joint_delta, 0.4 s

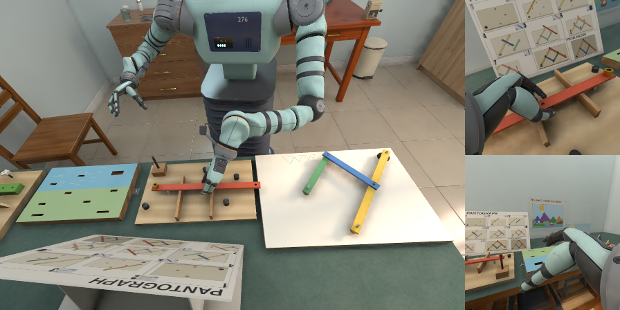R joints -33 42 19 144 40 -29 74, 358 -328 957, 61 55 -57, 79 -50 37, 81, tips 13 -10 103, 18 89 104, 3 90 105. L joints 48 17 -41 90 38 -75 99, 565 -37 846, 8 -53 -85, -99 -15 1, 14, tips 13 -21 104, 13 -58 105, 5 -36 62. Torso joints 232. Base. Camera 887 139 1380, -64 -15 -75, -16 99 -7

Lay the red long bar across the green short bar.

L500500500501500499501491t501493499i501509499m500500499 B500500500
